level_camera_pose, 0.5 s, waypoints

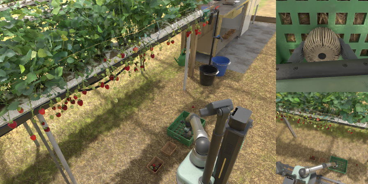R 446 1733 1470, 0 100 0, 59 0 81, 72. Camera 1781, -5 59 80, 100 8 0
R612933617500600500559500581072

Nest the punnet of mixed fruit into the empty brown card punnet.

R612932618500600500559500581094
